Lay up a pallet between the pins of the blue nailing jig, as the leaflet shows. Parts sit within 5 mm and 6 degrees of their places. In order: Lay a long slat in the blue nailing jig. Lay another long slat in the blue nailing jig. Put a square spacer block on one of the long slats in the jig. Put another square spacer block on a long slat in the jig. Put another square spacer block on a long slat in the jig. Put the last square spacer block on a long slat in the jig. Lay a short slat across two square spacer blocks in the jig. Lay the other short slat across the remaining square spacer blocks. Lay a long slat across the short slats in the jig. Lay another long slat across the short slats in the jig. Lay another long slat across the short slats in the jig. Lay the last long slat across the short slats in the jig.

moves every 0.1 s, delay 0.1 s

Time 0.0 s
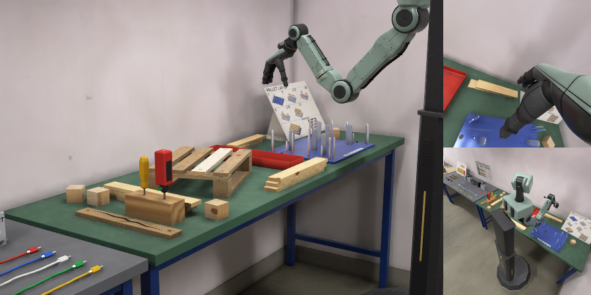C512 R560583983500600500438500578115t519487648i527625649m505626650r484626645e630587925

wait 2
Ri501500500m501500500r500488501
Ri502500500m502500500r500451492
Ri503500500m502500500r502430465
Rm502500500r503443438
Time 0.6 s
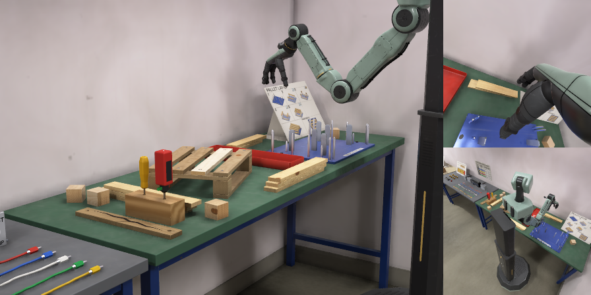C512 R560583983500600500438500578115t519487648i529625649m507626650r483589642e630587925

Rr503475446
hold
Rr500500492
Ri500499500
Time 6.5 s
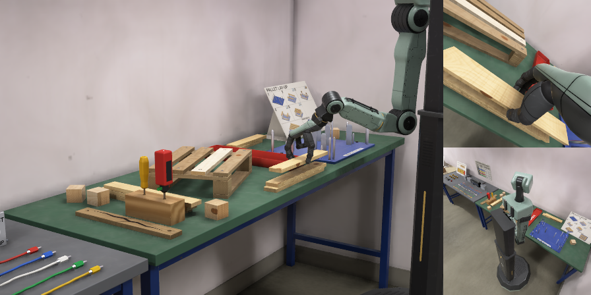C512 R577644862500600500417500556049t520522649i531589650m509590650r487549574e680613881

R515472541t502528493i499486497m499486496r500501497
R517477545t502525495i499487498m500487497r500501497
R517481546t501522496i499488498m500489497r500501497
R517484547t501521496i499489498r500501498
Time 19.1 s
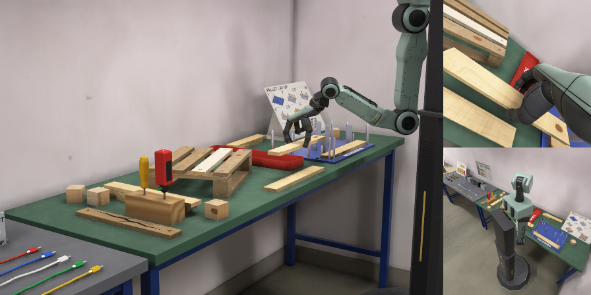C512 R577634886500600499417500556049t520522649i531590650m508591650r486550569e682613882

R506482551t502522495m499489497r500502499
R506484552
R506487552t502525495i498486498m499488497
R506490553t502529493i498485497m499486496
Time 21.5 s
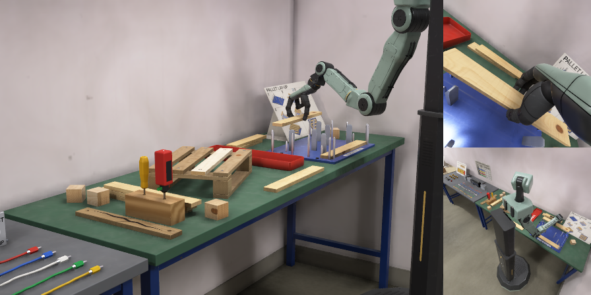C512 R590628999500600499417500556049t520522649i531590650m508590650r486552568e659601924

hold
hold
hold
R501509499500500501500
R501520499500499502500
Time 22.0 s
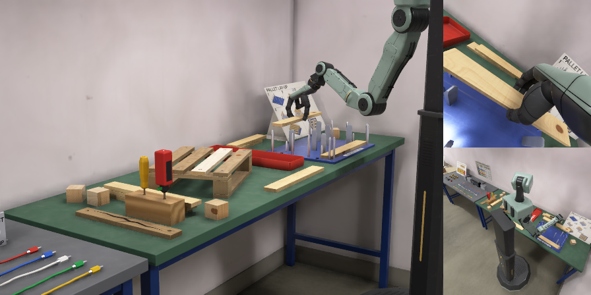C512 R590628999500600500418500557049t520522649i531590650m508590650r486552568e659601924

R501529499
R501533500
R500536500
R500535500
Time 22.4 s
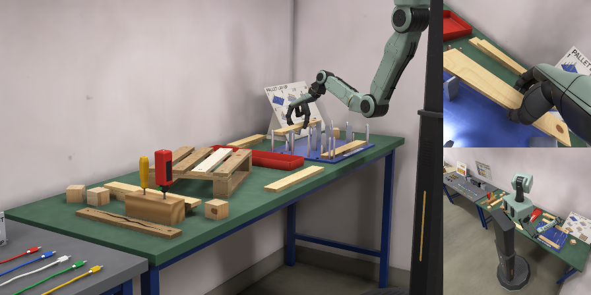C512 R590640999498600499417499556049t520522649i531590650m508590650r486552568e661602921

R500533499
R500530499t502528494i499485497m500487497
R500522499
R500512500
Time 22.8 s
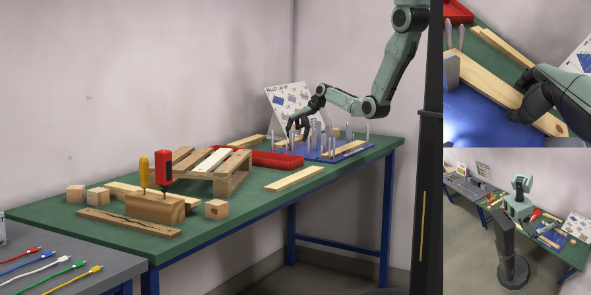C512 R590655999498600499417499556049t520522649i531590650m508590650r486552568e662603919

R500505500
R500502500t502527494i499486497m499488496
R500503500
Rt501526494
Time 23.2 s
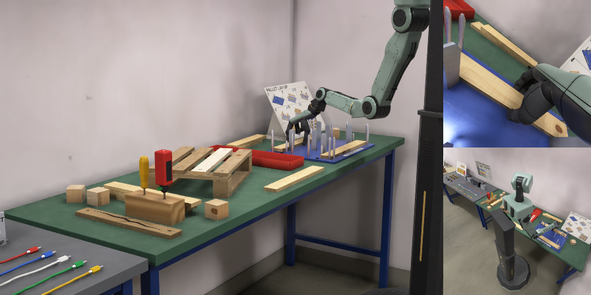C512 R590658999498600499417499556049t520522649i531590650m508590650r486552568e662603919

hold
Rt502528494
Rt502529493i498485497m500487496
hold
Rt501523495i499489498m500490497
Rt500508499i500496499m500497499
Rt500499500i501500500m499500500
Ri500501500m499500500
Rt500499500m500501500
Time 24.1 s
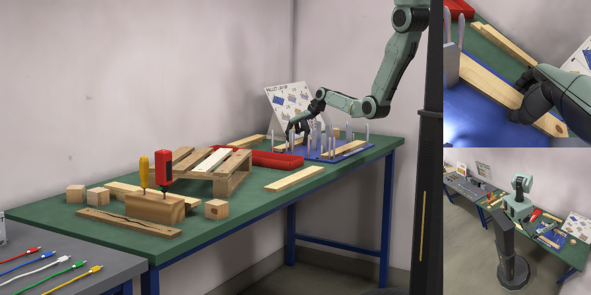C512 R590658999498600499417499556052t520520648i531591650m508591650r486552568e662603919

R501503499t500499500i500501500
Rt500497500i500503500m500503500
Rt500493500i500507500m500506500r500498503
Rt499489500i500509500m500509500r500497507
Rt499488500i500506500m500506500r500497508
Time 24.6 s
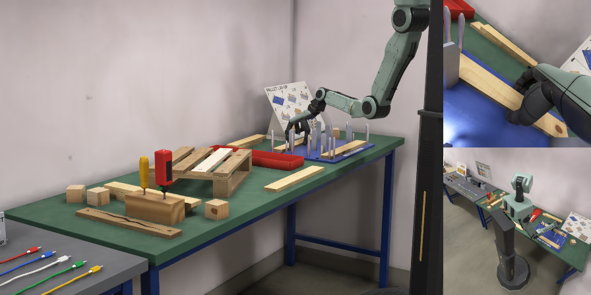C512 R590658999498600499417499556060t520517648i531597650m508596650r487551569e662603919

Rt499490500r500499507
Rm501502500r500500505
R501500500r500500503
R503488502500501500500t499498500
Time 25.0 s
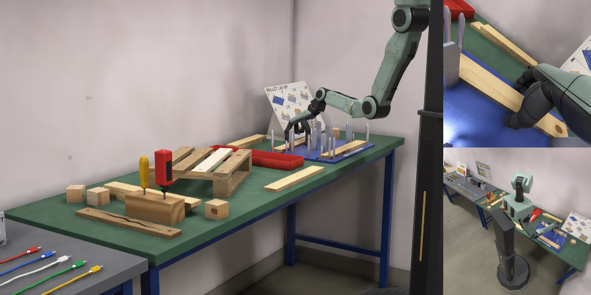C512 R590658999498600500417499556074t520508648i531601650m508601650r487549578e662604919

R505472505500503500500t500501501
R512462513500506500500t500510501i499497500m500496500r500500499
R520461521500510499500t500503500i499500500m500499500r500500501
R526465527500513499500t500501500i500499500m500499500
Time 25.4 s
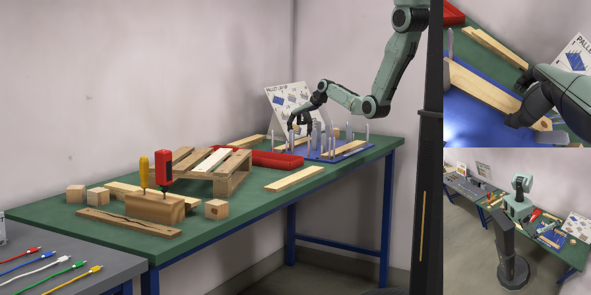C512 R594646999498600500421499561069t519511649i531599650m509600650r487549579e663603920

R529470530499514499500t500499500i500501500m500501500
R531473532499515499500
R532476534500516499500
R533480535501517499500
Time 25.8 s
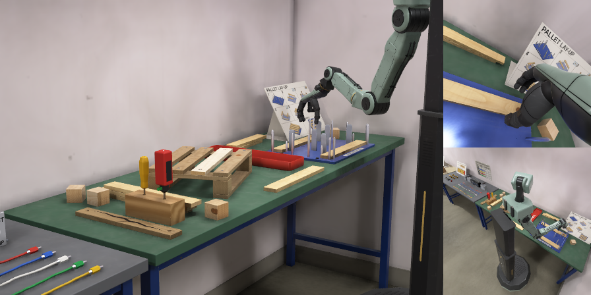C512 R607633999499600500437500577070t519511649i530600650m509600650r487549580e664600927

R534484535500517499500
R535489536500517499500
R535493537501518499500
R535498537501518499500
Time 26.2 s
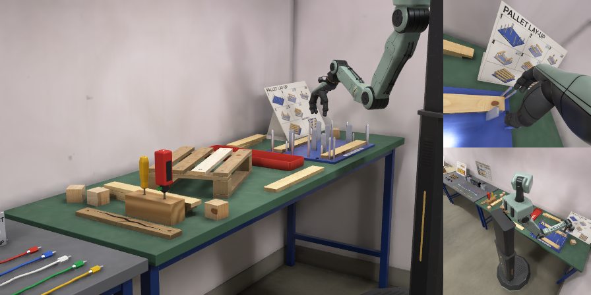C512 R622627999499600499459500591070t519511649i530600650m509600650r487549580e665596936

R535502537501517499500
R535508536501517499500
R534513534501517500500
R527520528501514500500
